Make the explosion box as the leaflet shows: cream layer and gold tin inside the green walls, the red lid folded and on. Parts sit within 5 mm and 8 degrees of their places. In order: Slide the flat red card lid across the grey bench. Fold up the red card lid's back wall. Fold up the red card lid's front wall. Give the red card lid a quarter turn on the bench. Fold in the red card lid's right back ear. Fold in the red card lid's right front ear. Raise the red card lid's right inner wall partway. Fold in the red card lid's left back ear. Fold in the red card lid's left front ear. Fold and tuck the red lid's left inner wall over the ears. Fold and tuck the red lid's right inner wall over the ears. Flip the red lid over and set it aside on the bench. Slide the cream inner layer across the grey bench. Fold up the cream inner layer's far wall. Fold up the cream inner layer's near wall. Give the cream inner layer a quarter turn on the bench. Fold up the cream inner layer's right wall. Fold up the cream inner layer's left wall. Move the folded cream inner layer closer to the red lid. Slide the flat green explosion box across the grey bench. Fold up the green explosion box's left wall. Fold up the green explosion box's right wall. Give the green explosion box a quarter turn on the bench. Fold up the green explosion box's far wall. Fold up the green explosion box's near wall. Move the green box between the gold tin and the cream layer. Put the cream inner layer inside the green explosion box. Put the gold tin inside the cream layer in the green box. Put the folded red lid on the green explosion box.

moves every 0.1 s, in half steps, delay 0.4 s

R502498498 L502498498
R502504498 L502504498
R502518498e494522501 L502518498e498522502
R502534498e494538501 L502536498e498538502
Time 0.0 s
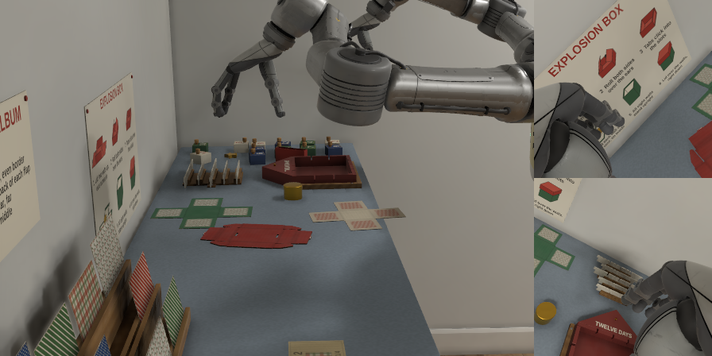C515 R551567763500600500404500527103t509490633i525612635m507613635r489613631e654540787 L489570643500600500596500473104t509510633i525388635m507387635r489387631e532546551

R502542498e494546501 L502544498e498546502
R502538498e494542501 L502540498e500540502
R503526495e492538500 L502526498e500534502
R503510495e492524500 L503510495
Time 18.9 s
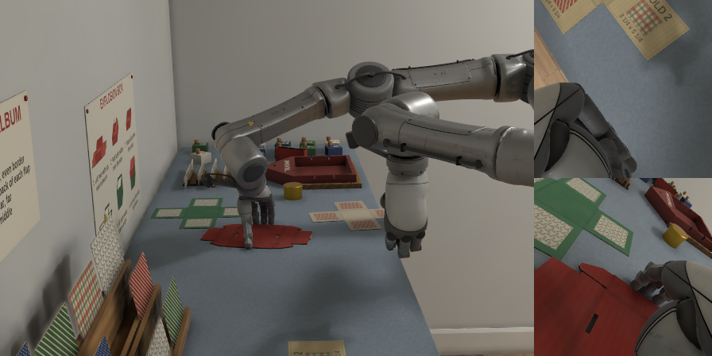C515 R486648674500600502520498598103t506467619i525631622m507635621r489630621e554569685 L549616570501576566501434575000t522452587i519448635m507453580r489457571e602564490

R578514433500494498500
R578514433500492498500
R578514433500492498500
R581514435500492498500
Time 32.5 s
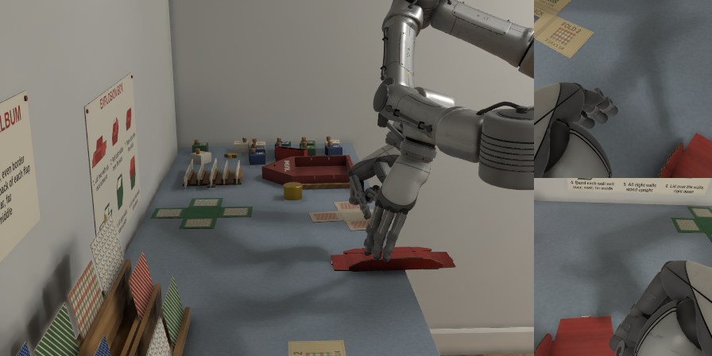C515 R548625642497587451414523545000t522548587i519552634m507547580r489543572e586523723 L551622609497590544561466572104t507523626i525377628m507376629r489375624e585564522

R534504536487556458500 L476522552494564540500t501495503e500512502
R538514537487554458500 L480530543495554536500t500497501r500502500e500518500
R546532538488550460500 L487542529497538525500t500496501e502532498
R545544532490538469500 L495546515499520515500
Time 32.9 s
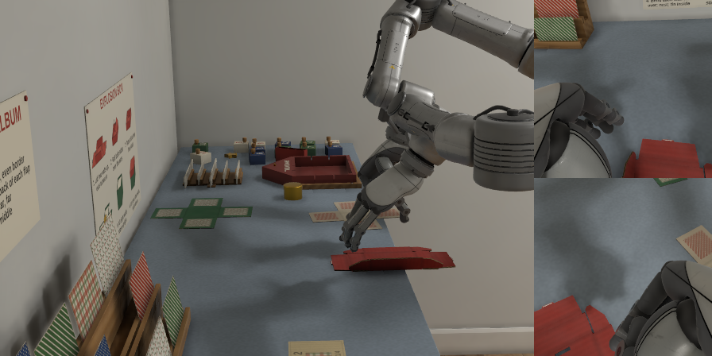C515 R555625649501582443448549570000t522548587i519552634m507547580r489543572e588526730 L545626620492591542593491536104t508517630i525387635m507387635r489386631e584567523

R539550521495520485500 L497542507
R530558508 L502536500
R520566498e476536482 L504532497500500500500
R511564492e475534476 L502526500
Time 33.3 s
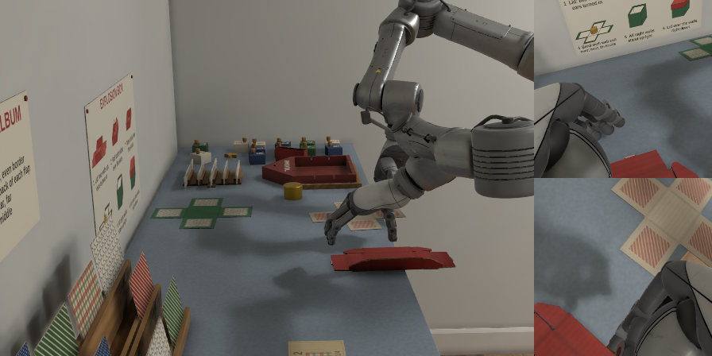C515 R563630656501576436493564576000t522548587i519552634m507547580r489543572e590532739 L541633628488590541599512503104t509511632i525388635m507388635r489388631e584571523

R505558493e477536478 L502522500
R502540491e482530481 L502518500
R502520489e487518484
R499506484e488508482
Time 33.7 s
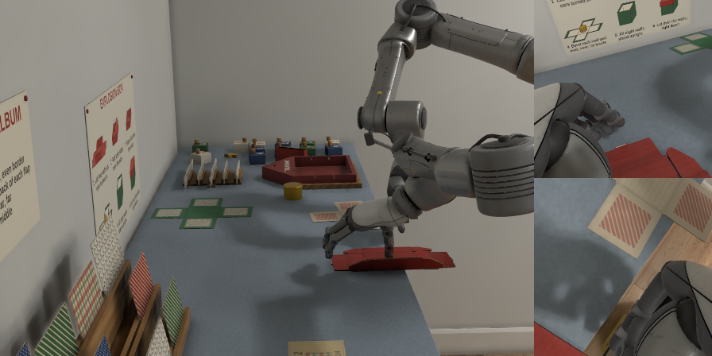C515 R568642657501575434499566575000t522548587i519552634m507547580r489543572e586539737 L541641628487590542599514501104t509509633i525388635m507388635r489388631e584576524

R499500476
R500498469
R502498467 Lt500499500
R501490473
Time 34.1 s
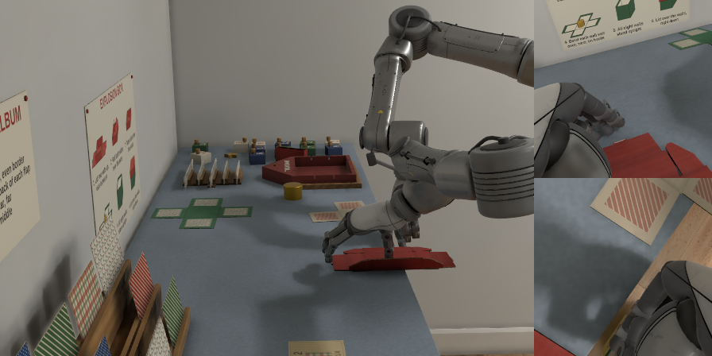C515 R568650655501576434499566576000t522548587i519552634m507547580r489543572e583543733 L541641628489590542599512501104t509510633i525388635m507388635r489388631e584576524

R502478487
R502470498 Lt500498500
R502470500 Lt500497500
R499474496 Lt501495501
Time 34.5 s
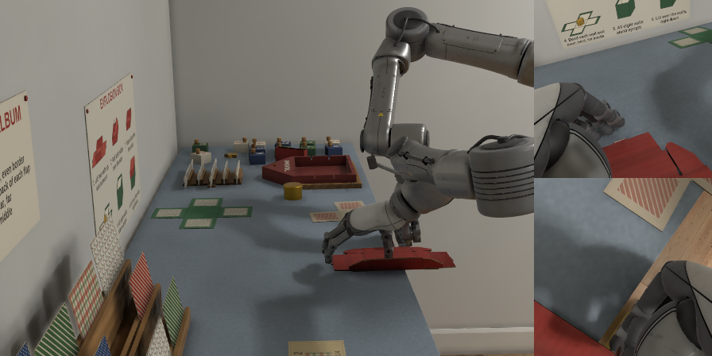C515 R568649649501576435499565576000t522548587i519552634m507547580r489543572e581543728 L541642628490590542599511501104t509510633i525388635m507388635r489388631e584576524

R496476493i501496499
R495482493i501492498
Ri501491497
R500494498i501489497
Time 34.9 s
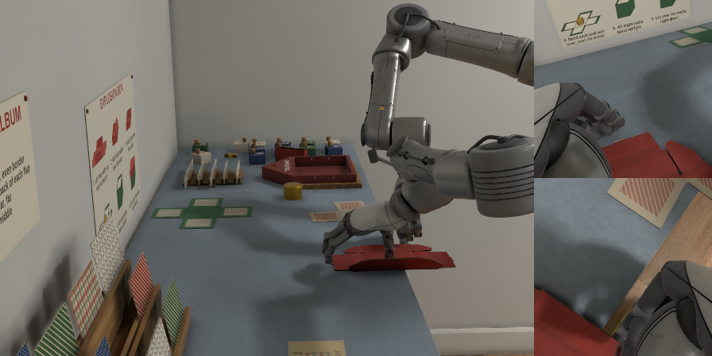C515 R568645648501576435499565576000t522548587i518557636m507547580r489543572e582540729 L541642628490590542599511501104t509509632i525388635m507388635r489388631e584576524

Ri502489497
Ri502488496
R491496496
R476490491
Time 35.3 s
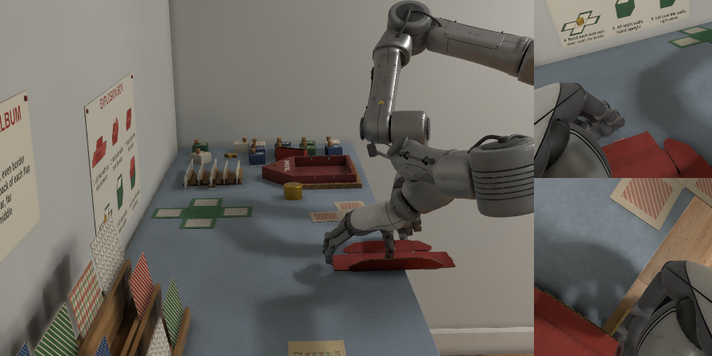C515 R568642647501576435499565576000t522548587i517558636m507547580r489543572e582539728 L541642628490590542599511501104t509509632i525388635m507388635r489388631e584576524

R464486483i502490497
R455486478e492502481
R456490474i502489496
R466496472
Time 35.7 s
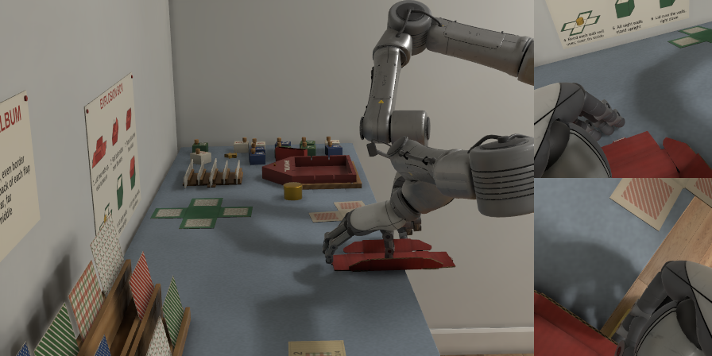C515 R566641647501576435499565576000t522548587i518555635m507547580r489543572e582539728 L541642628490590542599511501104t509508633i525388635m507388635r489388631e584575524

R478500474i501493497
R489506478i501494497
R496508482
R499508486
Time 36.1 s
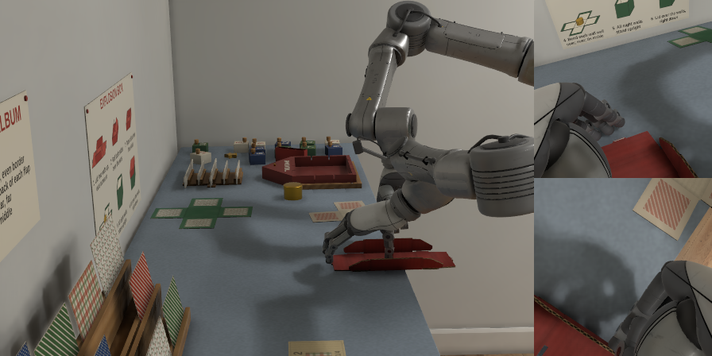C515 R557639642501576435499565576000t522547587i519548633m507547580r489543572e580540724 L541642628490590542599511501104t509508633i525388635m507388635r489388631e584576524

R500504490i500496499
R501498496i500497499
R502486498i500498499 L502510500
R502472500i500501500 L502502500
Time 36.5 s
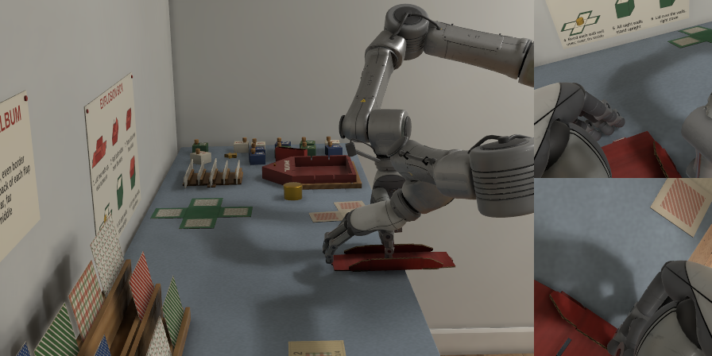C515 R556640639501576435499565576000t522546587i520546632m507547580r489543572e578541721 L541642628490590542599511501104t509508633i525388635m507388635r489388631e584576524

R501454514i499505502 L500488500
R500432543502500500500i499506502 L500472500
R503432575 L502454502t500501501
R507456605i500502501e551476590 L505446503t499503500
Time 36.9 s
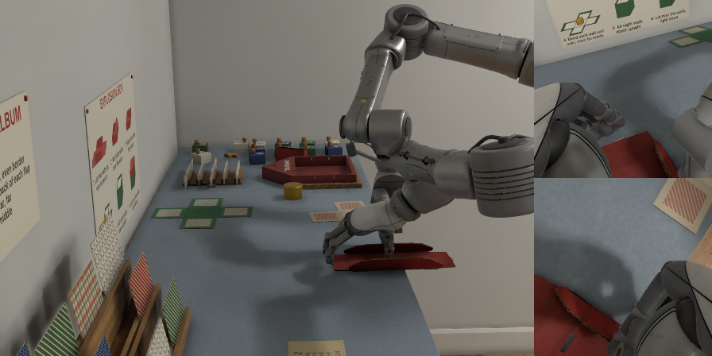C515 R556638638501576435499565576000t522547587i520546632m507547580r489543572e579539721 L542642628490590542599511501103t509508633i525388635m507388635r489388631e584576524

R508482623e559492598 L509452504498490498500
R508496629498500498500e565502601 L518472507490468490500t499505498i500497499m500497499r500496499
R508500619i499501500 L528488509482448481500t499509496i500493496m500493497r500493497
R508500600 L535494511477438478500t499512494i500490494m500490495r500490495
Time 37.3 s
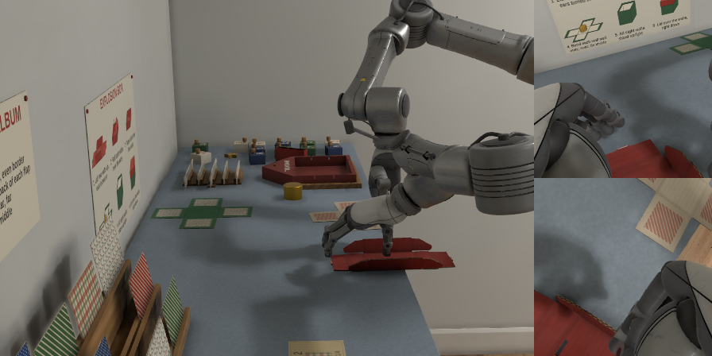C515 R556626652501576435499565576000t522547587i519550634m507547580r489543572e587532734 L541634628487590542599514501103t509507634i525388635m507388635r489388631e584571523

R508500568 L537496511477436478500t499512494i500489493m500489493r500491494
R504500532e513506514 L536496509477436478500r500492495e461484620
Ri500499500e500502500 L534496505477434476500e469460620
L529498504479434478500e478442615
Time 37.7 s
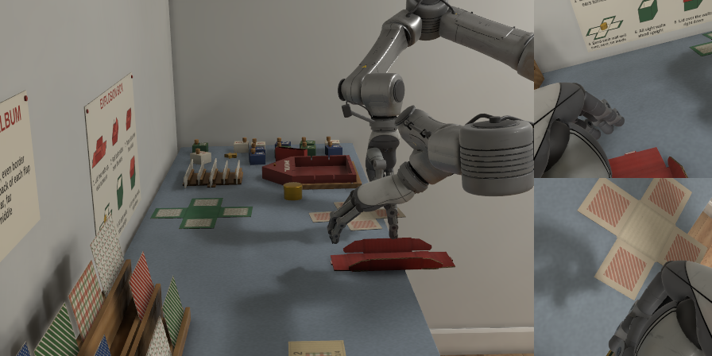C515 R557625674501575434499566575000t522547587i519551634m507547580r489543572e601533753 L545630629486594531596506526104t508514631i525385633m507384633r489383629e577569537

Ri500501500 L525498505482432481500e488444600
Ri500501500 L521500504487430484500e494456591
L516502501489430488500e499460578
Ri500502501 L509506496494428491500e502466563
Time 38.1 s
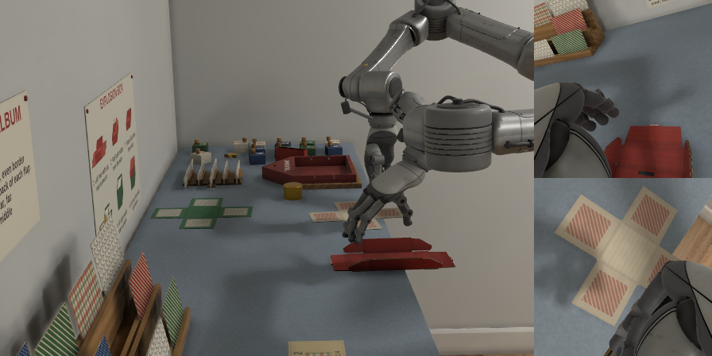C515 R557625680501575434499566575000t522547587i519551634m507547580r489543572e604533756 L553630630493599509571498570104t507523626i525375627m507375627r489374624e570562560

Ri500502501 L503506495497434495500e505470544
L501504496500444498500e505470536
L502502498500462500500e505476524
L502500498500480500500
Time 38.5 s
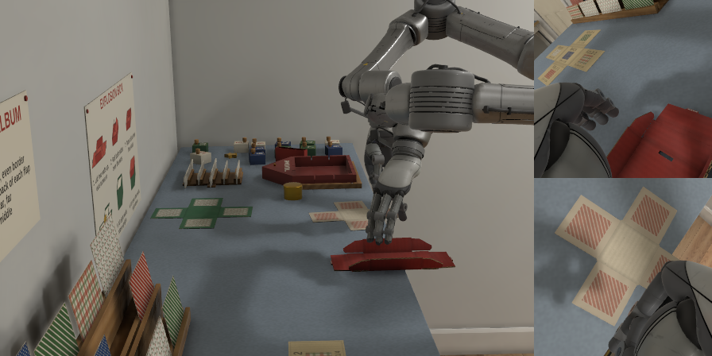C515 R557625680501575434499566575000t522547587i519549634m507547580r489543572e603533756 L556631630499600500534500594104t507523626i525375627m507374627r489374623e570553576

hold
hold
hold
hold
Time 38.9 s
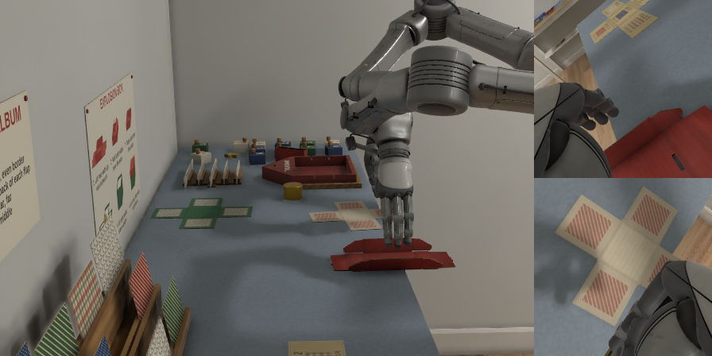C515 R557625680501575434499566575000t522547587i519551634m507547580r489543572e603533756 L556632629500600499499501600104t507523626i525375627m507374627r489374623e571548581

hold
R501496496 L501498496
R501496494
hold
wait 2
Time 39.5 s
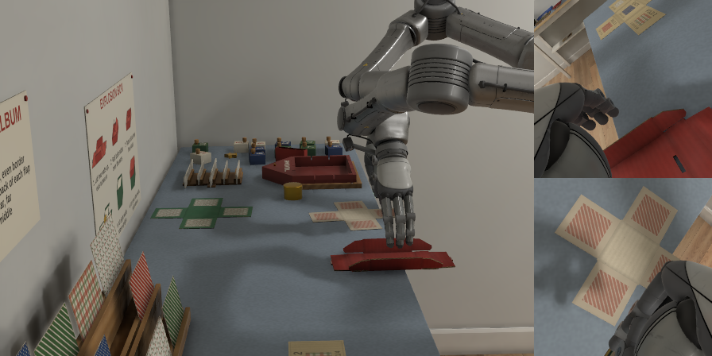C515 R557625680501575434499566575000t522547587i519551634m507547580r489543572e603533756 L556632629500600499499501600104t507523626i525375627m507374627r489374623e571548580

L502516500e500502512
L500536500502500502500e502500518
L500542498e499512516
L502536498t500498500i500502501m500501501r500502501e498518511
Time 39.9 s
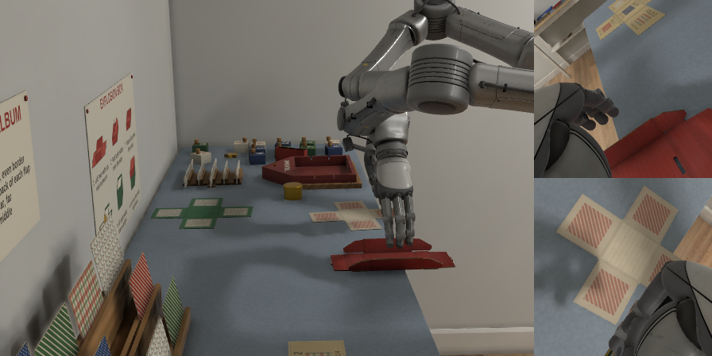C515 R557625680501575434499566575000t522547587i519551634m507547580r489543572e603533756 L556632629500600499499501600104t507523626i525375627m507374627r489374623e571548580

L503522495t501495503i500505504m500505504r500506504e498518509
L502506498500500500500t501492505i500509506m500508506r500509506
Lt501490506i500511506m500511506r500511506
Lt501494503i500507504m500506503r500505503
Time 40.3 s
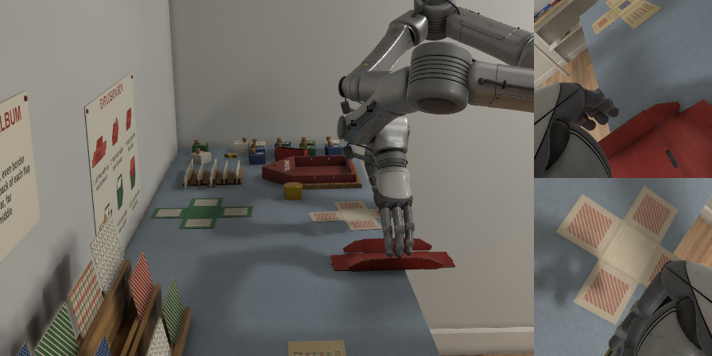C515 R557625680501575434499566575000t522547587i519551634m507547580r489543572e603533756 L556640629500600500498500600104t507522626i525375627m507375627r489374624e571550583

Lt499511494i500502500m500506502r500506502
Lt500493503i500503501m500500499r500505501
Lt501488504i500504501
Lt501485505m500499499r500501501
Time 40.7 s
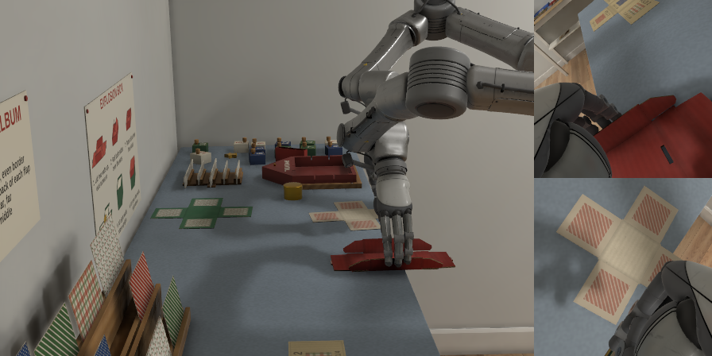C515 R557625680501575434499566575000t522547587i519551634m507547580r489543572e603533756 L556641629500600500498500600104t508516631i525383633m507384634r489384630e570550583

Lt500490503i500503501r500503501
L502500498500502500500t499496501
L502500498500512500500t499498501i500503501r500501500
L502500500500526500500t498498500i500503501
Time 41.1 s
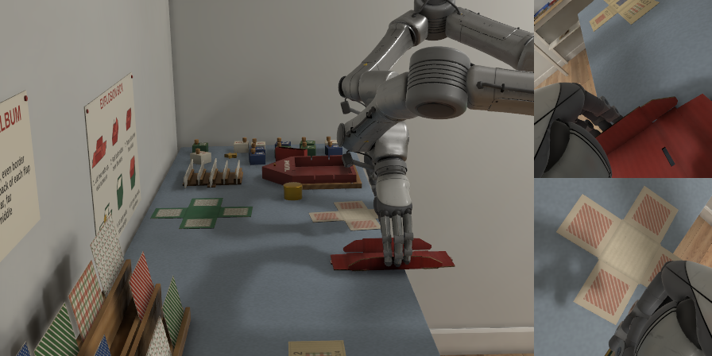C515 R557625680501575434499566575000t522547587i519551634m507547580r489543572e603533756 L556641629500600500498500600104t508513632i525386634m507385633r489388631e570550583

L502500500500544500500t498497501
L502498502500558500500t498497501m500500501
L502498502500564500500t498497501
L502498502500564502500t498496501i500504502m500502502r500501500
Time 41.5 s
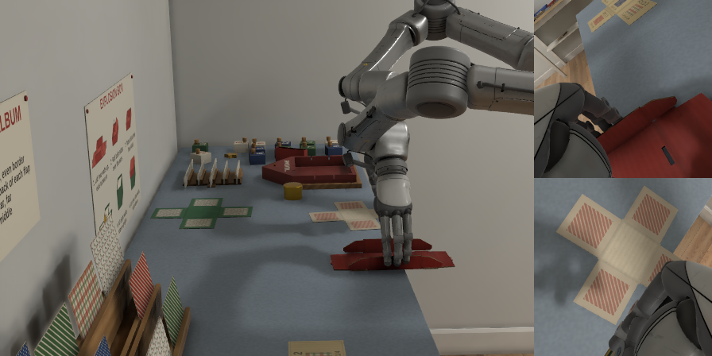C515 R557625680501575434499566575000t522547587i519551634m507547580r489543572e603533756 L555641629500600500504500600104t509509633i525388634m507385633r489390631e571549583

L502500500500564502500t498496501i500504502m500503502
L502500500500564500500t498496501m500503501
L502498500500564500500t498497500
L504498501500564500500t498497501
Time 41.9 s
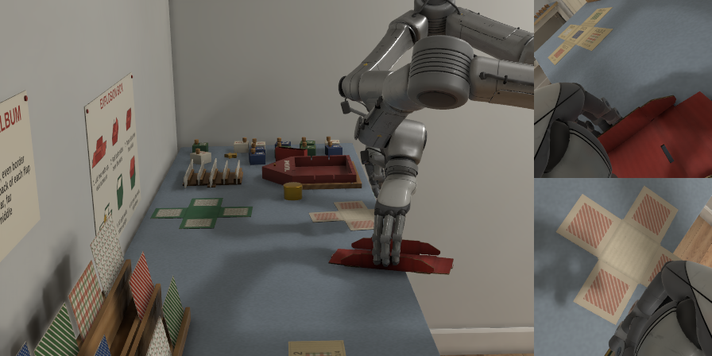C515 R557625680501575434499566575000t522547587i519551634m507547580r489543572e603533756 L556641630500600500549500587104t509508634i525388635m507386634r489390631e572544582

L504498499500564500500t497497501
L504500499500564500500t497496501
L504500499502564500500t497497500
L504500499502562500500t497497500i501501500e508482458
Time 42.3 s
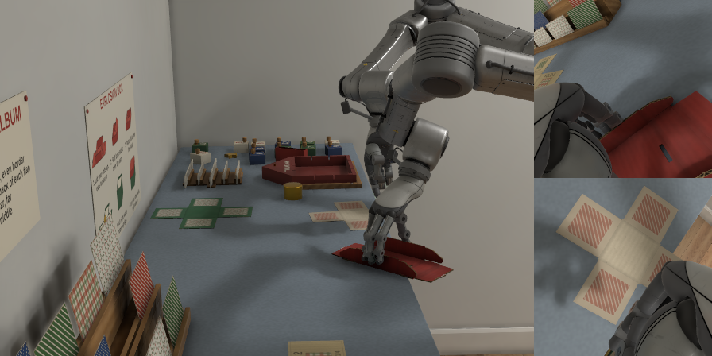C515 R557625680501575434499566575000t522547587i519551634m507547580r489543572e603533756 L556641630500600500580500560101t509507634i525391636m507389635r489390631e573538577

L504498497502548500500t497497500
L502498498500532500500t498499500i501500500
L502500498500516500500t498499500i500497499
L502500500t498500500
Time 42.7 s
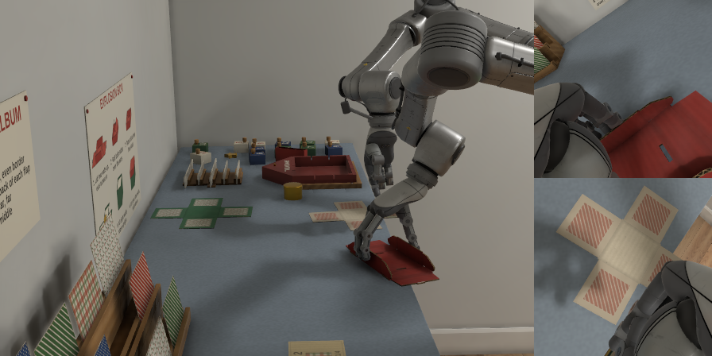C515 R557625680501575434499566575000t522547587i519551634m507547580r489543572e603533756 L556641631501600500598500518099t509505634i525392636m507389635r489390631e574534569

Lt499500500i500497499
Lt499500500
Lt499499500i500497499m500499500
L506498499500504500500t499499500
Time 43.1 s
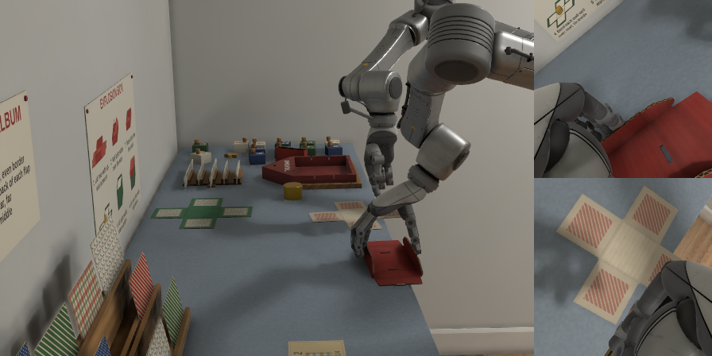C515 R557625680501575434499566575000t522547587i519551634m507547580r489543572e603533756 L556641631500600500600500497099t509506634i525393637m507389635r489390631e575533566

L512498498500508500500t499499500i500497499
L512500498t499499500
Lt499499500
Li500499500
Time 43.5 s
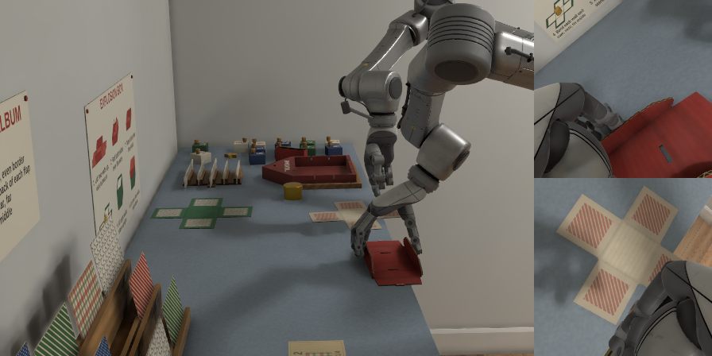C515 R557625680501575434499566575000t522547587i519551634m507547580r489543572e603533756 L556641631500600500600500497101t509507634i525392636m507388635r489390631e575533565

Lt500501500i500501500
Li500499500m500499500r500499500
Lt500501500
Li500499500m500498499r500498500
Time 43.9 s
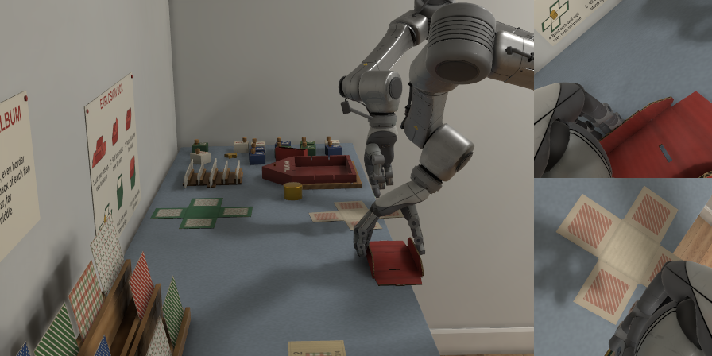C515 R557625680501575434499566575000t522547587i519551634m507547580r489543572e603533756 L558641631500600500600500494102t509507634i525391636m507388635r489390631e575532565

Lt500501499i500499499m500497498r500497500
L502498498t499506497i500494497m500494497r500493497
Lt499512494i500488494m500492496r500491495
Lt499512493i500484491m500495497r500492496
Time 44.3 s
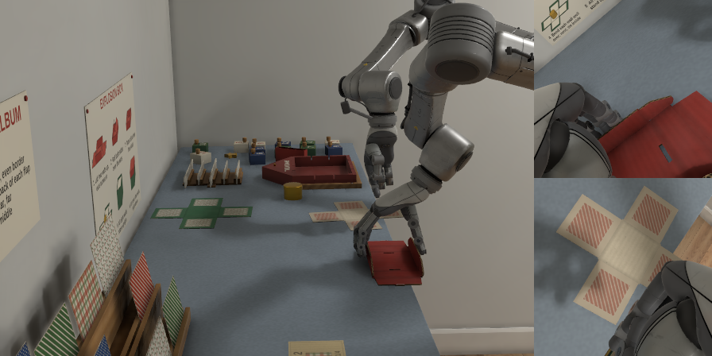C515 R557625680501575434499566575000t522547587i519551634m507547580r489543572e603533756 L558641631500600500600500494104t509510633i525389635m507387635r489389631e575532565

Lt500505496i500485491
Lt500499500i500494496
Lt500497502i500503501
R496502491 L502492500
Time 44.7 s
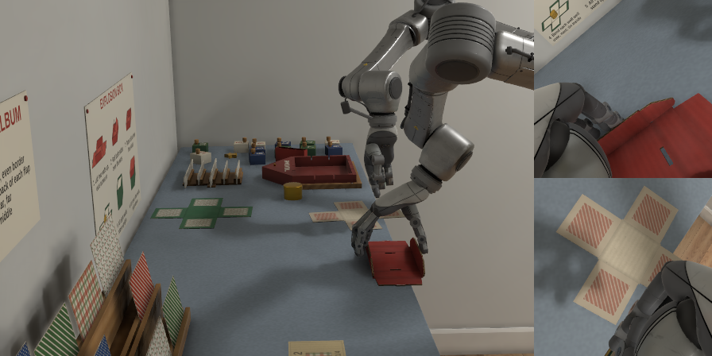C515 R557625680501575434499566575000t522547587i519551634m507547580r489543572e603533756 L558641631500600500600500494104t508520628i525381632m507379631r489380627e575532565

R487506478502500502500 L502482500
R478508464504502501500 L502468498i500502501
R473508455506502501500 L501458496t500499500r500502501
R472510451506502501500 L488464492513500504500t500496502i500504502m500504502r500505503
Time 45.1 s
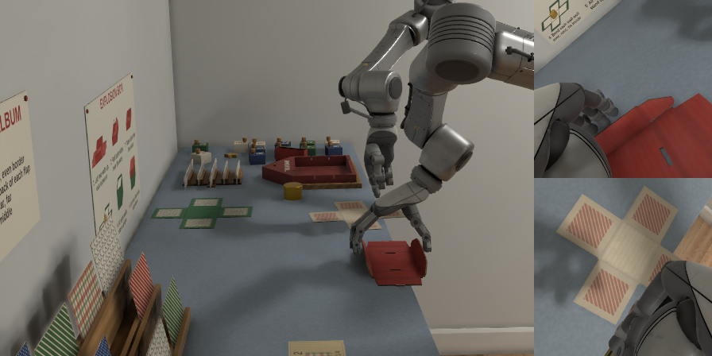C515 R557625680501575434499566575000t522547587i519551634m507547580r489543572e603533755 L558641631500600500600500494104t508519628i525376629m507379631r489379627e575532565

R470512453506502501500 L467478488528500509500t501495503i500505503m500505503r500506503
R468512453506502501500 L449490482541498512500r500506503
R468512451506502501500 L441494479547498513500t500496503i500504503m500504503r500505502
R475510458 L445496480545498511500t500496502i500505502m500505502
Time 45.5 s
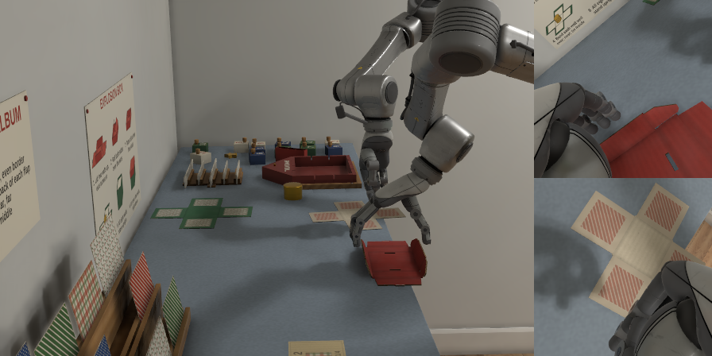C515 R551628671500578437500563578000t522547587i519551634m507547580r489543572e594534746 L557633631499600503600501494104t508517629i525380630m507380631r489380628e577528561

R481508467502500502500 L456494484539498511500i500503501m500501500
R490504482502500502500 L474494491526498509500t500494502i500504502m500502501e509536453
Lt500498500i501500500e502518481
L500500500t500497501i500499500m500501500
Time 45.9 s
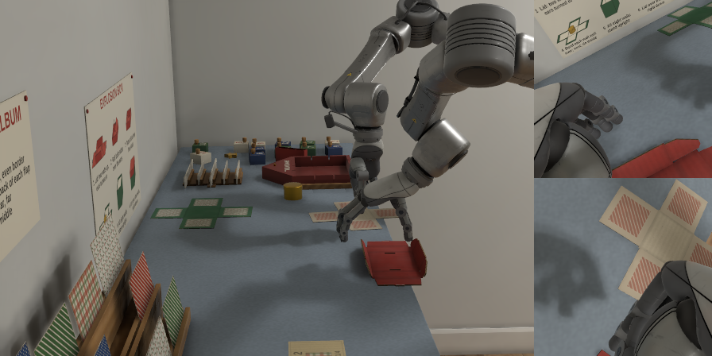C515 R545631662500580440501560580000t522547587i519551634m507547580r489543572e587536736 L545632628492594532599510497104t508512632i525386634m507386635r489387631e580536541

L502500502t500501500i500500501m500501500
hold
hold
R500506488500502500500 L502512502500502500500t500501500
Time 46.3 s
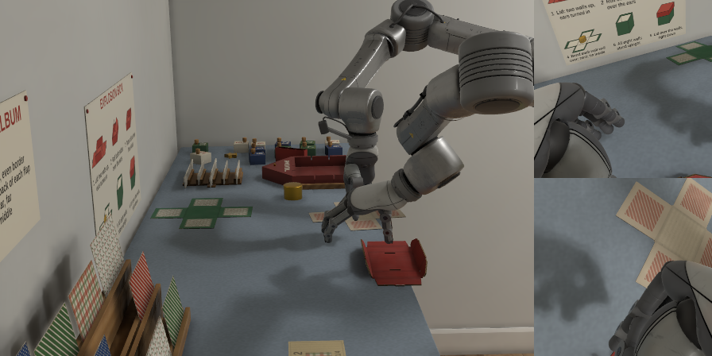C515 R543631659500581441501559581000t522547587i519551634m507547580r489543572e585537733 L541631628488590542599514499104t509508634i525389635m507388636r489388631e581540535

R497514476500504500500 L504524501500506500500
R496516470500504500500 L502534500
R498516472e483510469 L502534498
R500522469 L502532500
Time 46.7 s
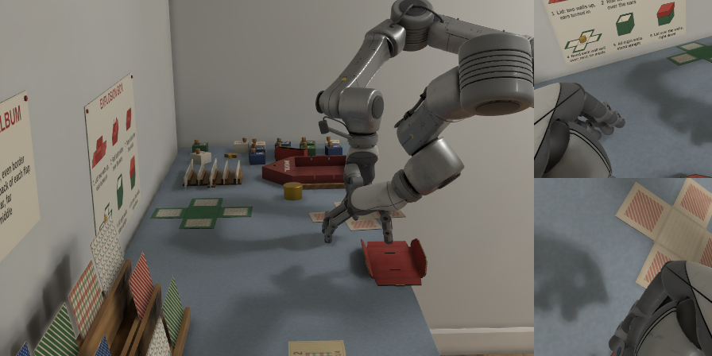C515 R543632659499581441501559581000t522547587i519551634m507547580r489543572e584537732 L541631628488590542599514499104t509509633i525390636m507388635r489388631e581541535

R502528469 L504526501
R505534473 L502522502
R506532478 L502518500
R513520485 L504514499
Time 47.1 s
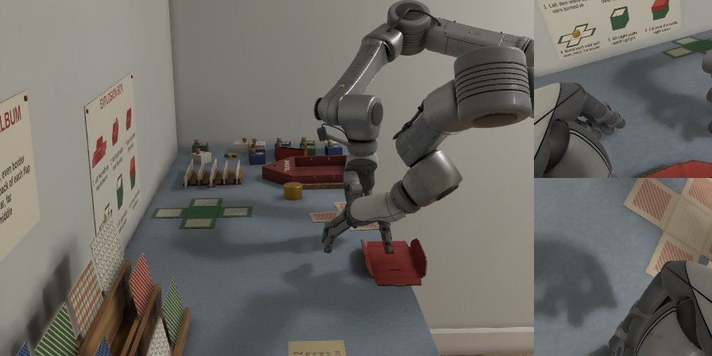C515 R542635654498581441503559581000t522547587i519551634m507547580r489543572e581539726 L541639628489590543599514496104t509509633i525390636m507388635r489388631e579547535

R521506492
R530494496
R536488495500502500500
R536488487i499501500
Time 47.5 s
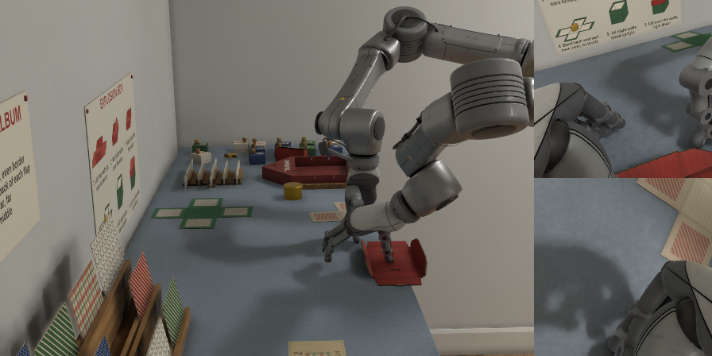C515 R543642648498581441503559581000t522547587i519551634m507547580r489543572e578543721 L541642628490590543599513496104t509509633i525390636m507388635r489388631e579549535

R530488476500500500500
R520492467
R509496462i500498500
R497500464i500497499
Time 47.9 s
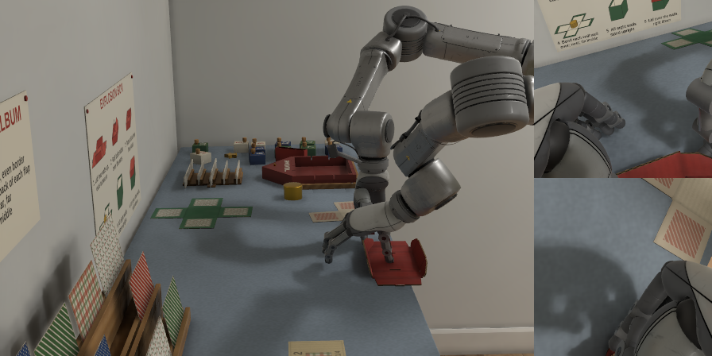C515 R550641646497581441503559581000t522547587i519552635m507547580r489543572e579540721 L541642628491590543599511496104t509509633i525390636m507388635r489388631e579549536

R489502467i500498499
R485504478
R487506484
R492504491
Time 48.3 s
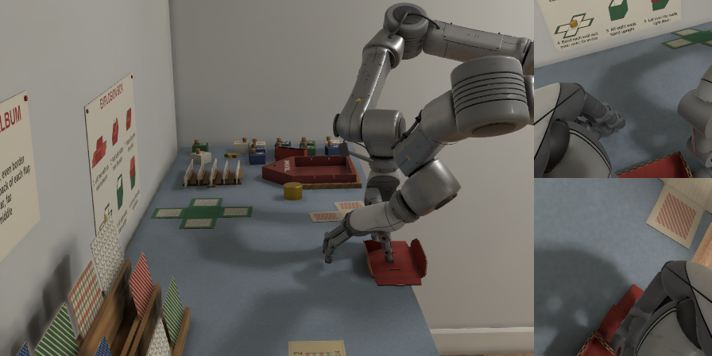C515 R552640639498581441503559581000t522547587i519552634m507547580r489543572e577540716 L542642628491590543599511496104t509509633i525390636m507388635r489388631e579549536

R498498498e498498492
R510480510i499503501 Lt500500499
R523464522
R544458536
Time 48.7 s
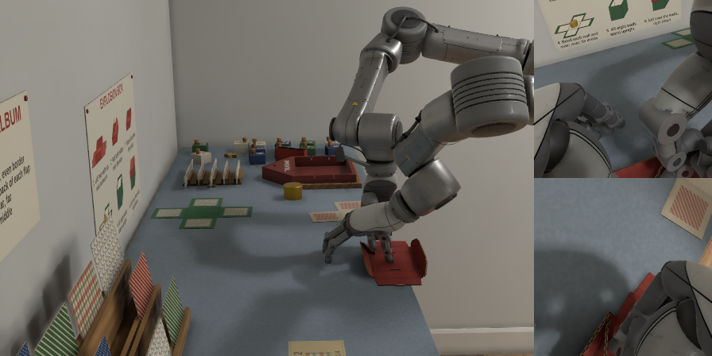C515 R549642635498581441503559581000t522547587i519549633m507547580r489543572e576542712 L542642628491590543599511496104t509509633i525390636m507388635r489388631e579549536

R562460547 Lt500502499
R579474549
R584490544 Lt499505499
R586514530
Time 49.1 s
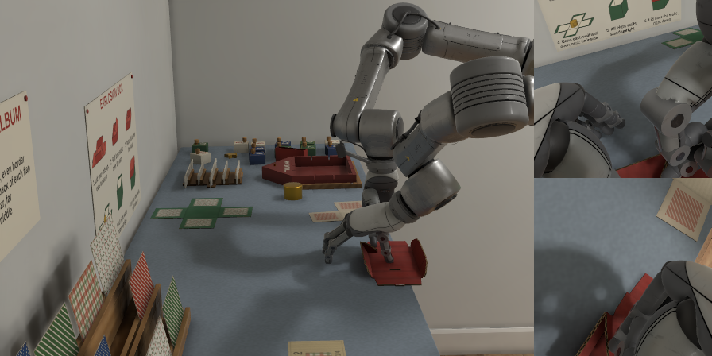C515 R552637638497581441503559581000t522547587i519550634m507547580r489543572e579536717 L541642628491590543599512496103t509509633i525390636m507388635r489388631e579549536

R578532515e500502498
R548546496 Lt499506498
R515546485 L504510499t499504498
R493530487 Lt499505498
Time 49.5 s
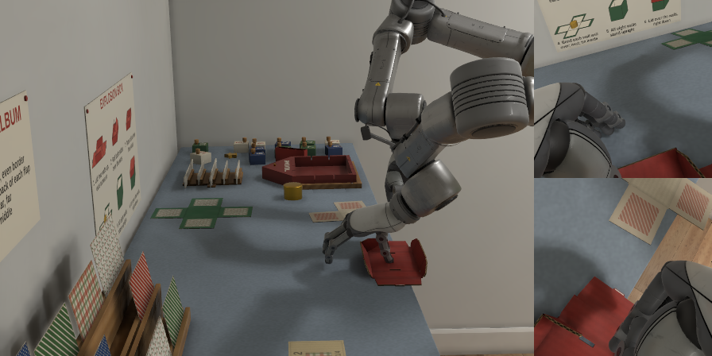C515 R568633648497580441503559580000t522547587i519550634m507547580r489543572e584531726 L541642628491590543599512496104t509509633i525390636m507388635r489388631e579549536

R482508493
R473494499 Lt500503499
R467490498
R465492489i500502501
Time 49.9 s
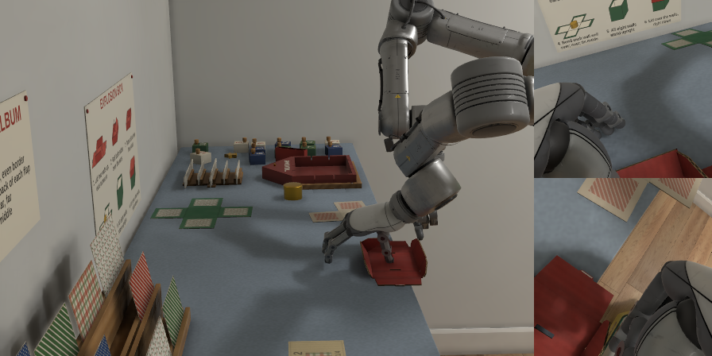C515 R575642647498581441503559581000t522547587i519550634m507547580r489543572e581535721 L541642628491590543599512496104t509510632i525390636m507388635r489388631e579549536

R469492478
R479494467 Lt500504498
R491496463 Lt500503499
R503500463i500499500 Lt499504498
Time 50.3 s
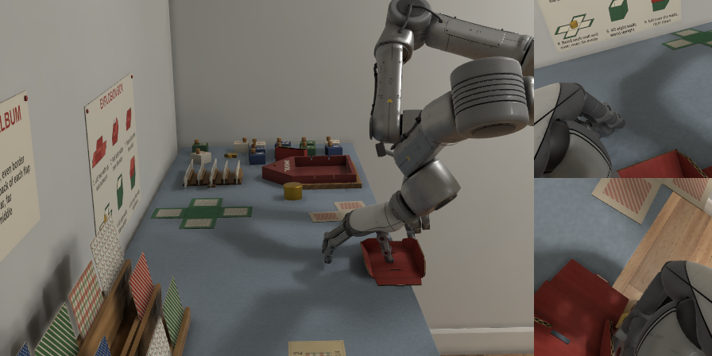C515 R570641646498581441503559581000t522547587i519551634m507547580r489543572e580536722 L541642628491590543599512496104t509510632i525390636m507388635r489388631e579549536

R512502467 Lt499504499
R515504474e492500471 Lt500504499
R515504483i500499500
R513502491 Lt499504498
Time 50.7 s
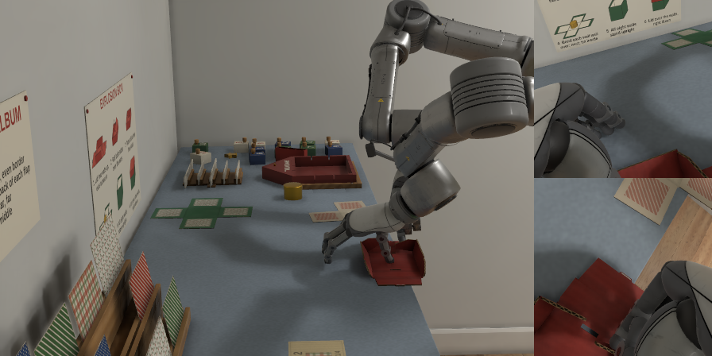C515 R566641639498581441503559581000t522547587i519553635m507547580r489543572e578537716 L541642628491590543599512496104t509511632i525390636m507388635r489388631e579549536

R507502496
R504500499i499500500
Lt500502499
Lt500501500
